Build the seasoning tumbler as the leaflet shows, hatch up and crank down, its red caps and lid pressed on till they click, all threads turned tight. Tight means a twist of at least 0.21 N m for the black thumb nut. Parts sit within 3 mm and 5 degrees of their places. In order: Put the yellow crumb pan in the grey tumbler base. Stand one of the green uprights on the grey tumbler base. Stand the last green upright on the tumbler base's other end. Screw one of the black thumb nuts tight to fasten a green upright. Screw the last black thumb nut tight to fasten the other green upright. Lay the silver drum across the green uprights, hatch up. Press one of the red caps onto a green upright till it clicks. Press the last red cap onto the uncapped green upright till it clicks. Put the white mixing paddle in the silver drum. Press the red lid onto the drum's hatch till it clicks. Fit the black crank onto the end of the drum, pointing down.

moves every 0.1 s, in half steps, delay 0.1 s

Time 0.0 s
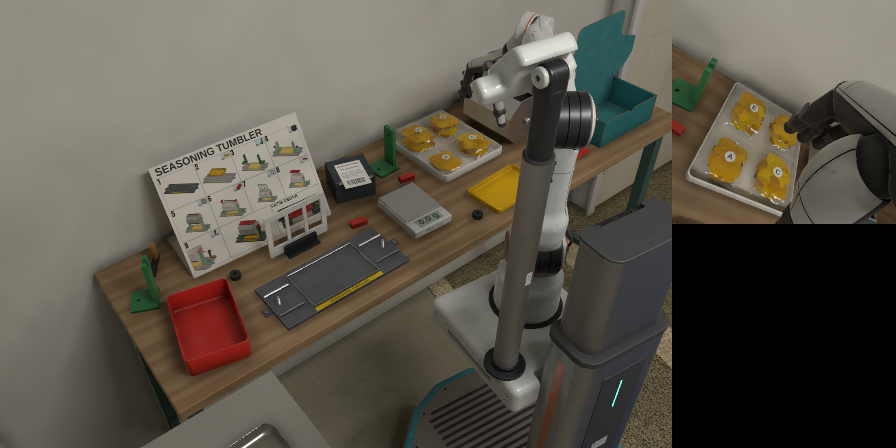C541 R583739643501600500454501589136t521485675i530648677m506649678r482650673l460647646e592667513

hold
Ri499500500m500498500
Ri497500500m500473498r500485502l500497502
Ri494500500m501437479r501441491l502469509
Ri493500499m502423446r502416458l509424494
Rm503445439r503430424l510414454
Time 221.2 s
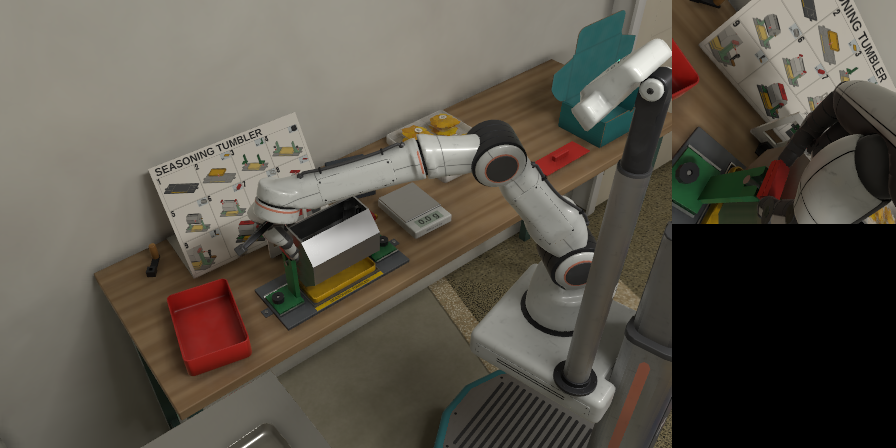C541 R454757534527594518444500583022t523537676i521598677m509564589r485561579l469560572e562682510

R504506499
R504508499
R502508500
R502508502
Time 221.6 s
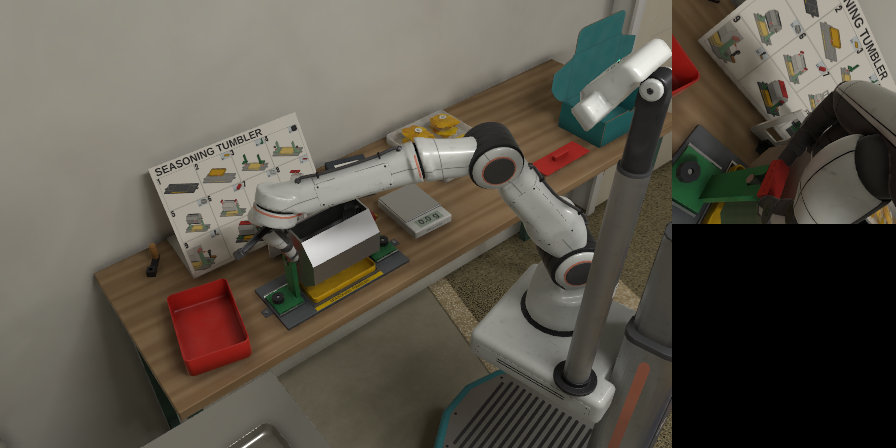C541 R454759534528594518445500584022t523537676i521598677m509564589r485561579l469560572e561682510

R502508502
R504510501
R504514501
R504518501
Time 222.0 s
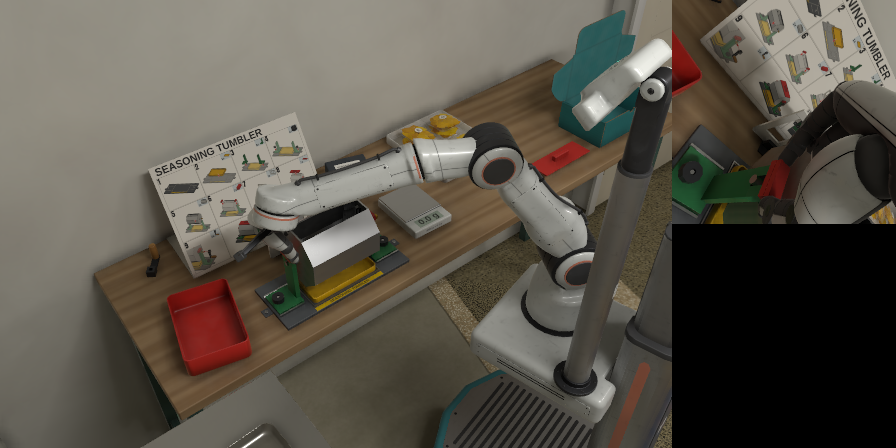C541 R454760534528594519445500583022t521537676i521598677m509564589r485561579l469560572e561682510

R504516501
R504516501
R504520501
R504524501
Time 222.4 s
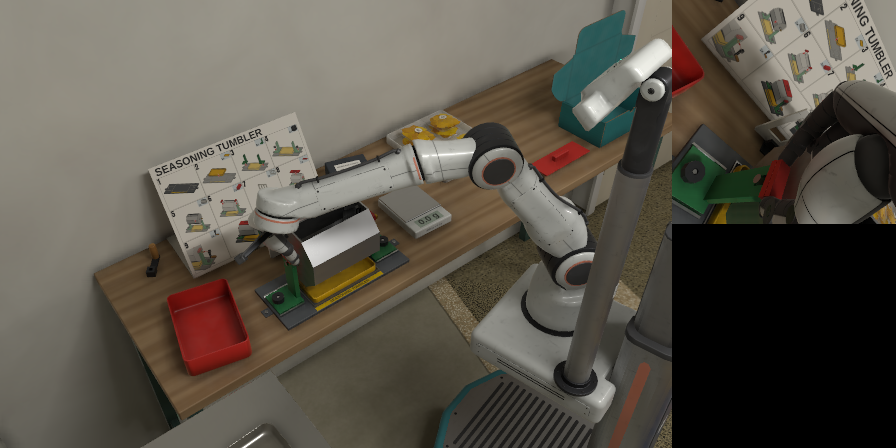C541 R454761534528594519445500583022t520537676i521598677m509564589r485561579l469560572e561683510

R504528501
R504528501
hold
hold
R504514503
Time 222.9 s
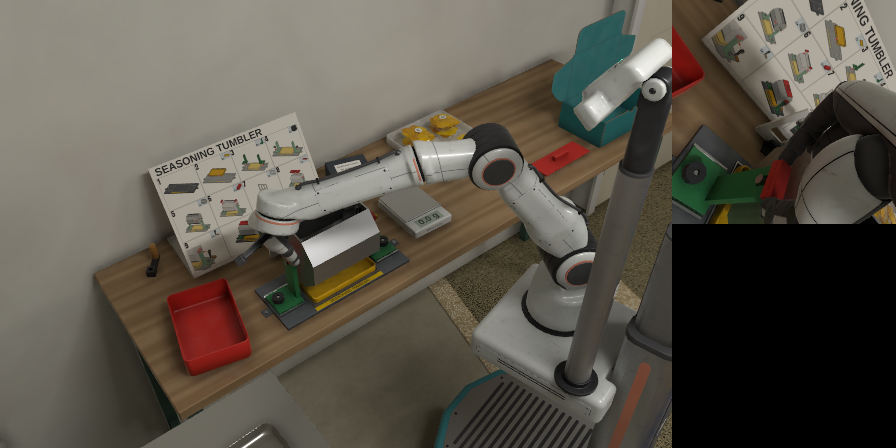C541 R454762534527594519445499583022t519537676i521598677m509564589r485561579l469560572e560683510

R504502503
R504502503
hold
R504502501
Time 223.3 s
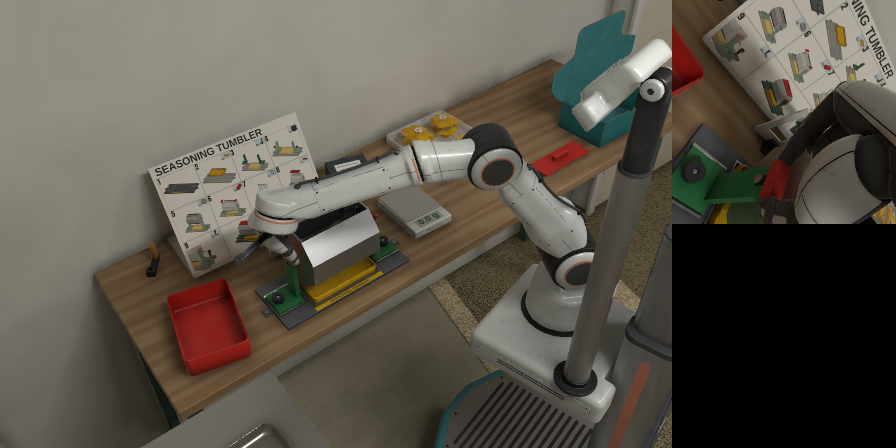C541 R454761534528594519445500583022t520537676i521598677m509564589r485561579l469560572e560683510

hold
hold
R504498501
R504496501t506548481
R504496501
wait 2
Rt502525493i504475493
Rt499500500i500499500
Rt500499500i500501500
Rt500499500i500501500
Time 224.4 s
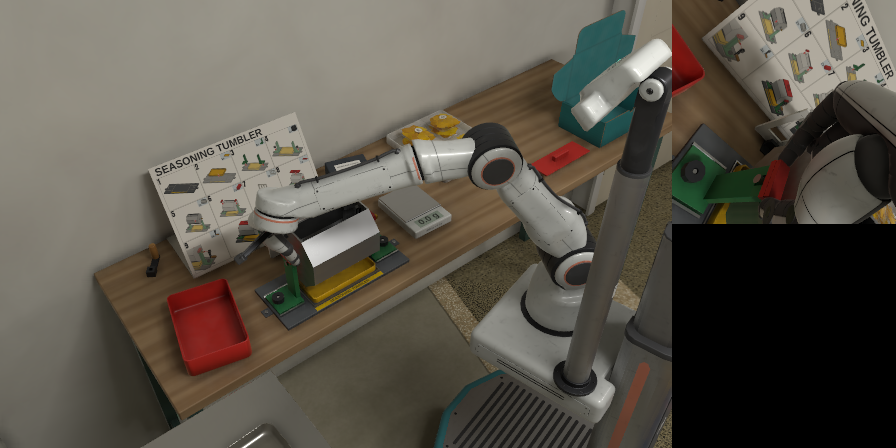C541 R454761534528594518445500583025t521535676i521599678m509564589r485561579l469560572e561683510

Rt500499500i500501500
Rt500498500i500502500
Rt500493500i500505500m500498506r500497504l501497503
Ri500506500m500497510r501496505l500498504
Rt501497500i501502500m500497511r500498509l501497508
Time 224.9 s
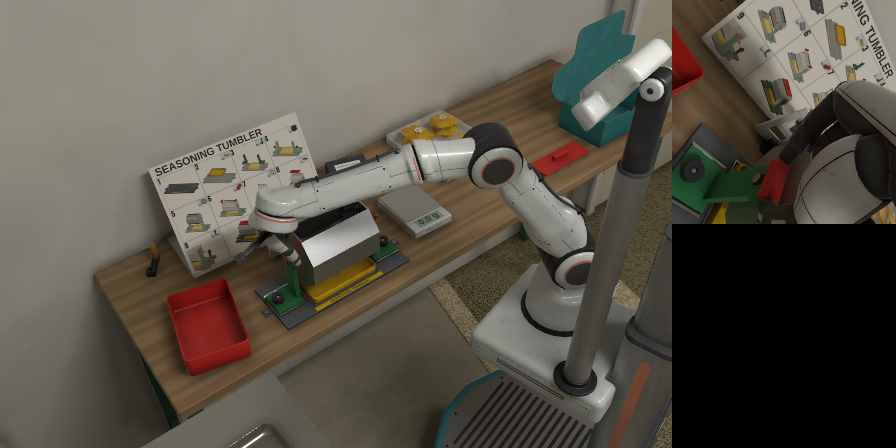C541 R454761534528594518445500583033t521529676i521605678m509562595r486558583l469557575e561683510

Ri501499500m500500509r500499506l501500505
R502490500i500497500m500501506l501500503
R500476498i500498500m500501504r500500503l500500502
R496462497r500500503l500500502
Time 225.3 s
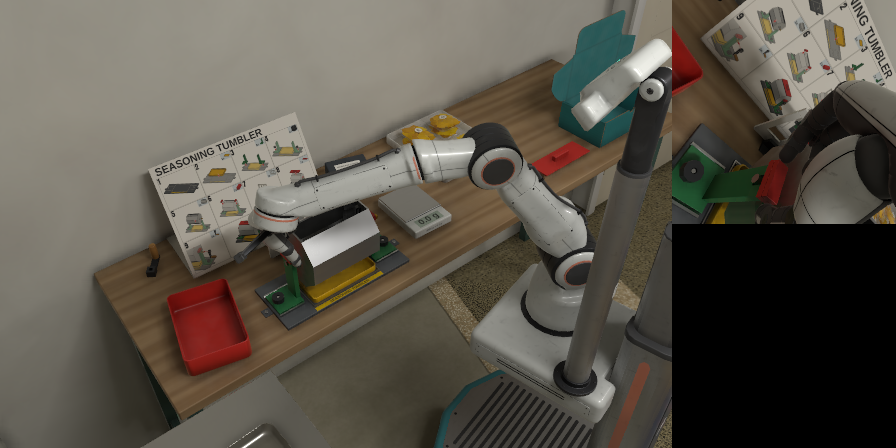C541 R454759534528594518445500583032t522529676i521604678m509562604r486557589l469557580e561683510

R492456497r500500503l500500502
R478456501r500500503l501500502
R459462507
R446470517
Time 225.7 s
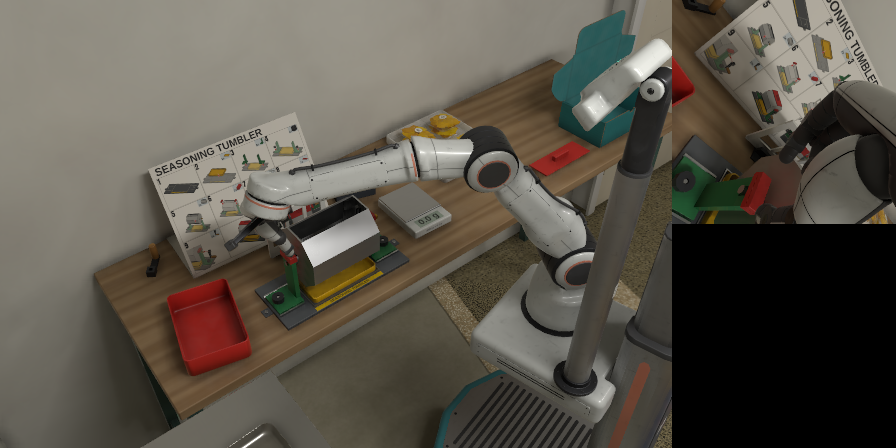C541 R448750534528594518445500584032t522529676i521604678m509562605r486557593l470556583e556686510

R444476523l500499501
R476480519
R531486506
R566486496
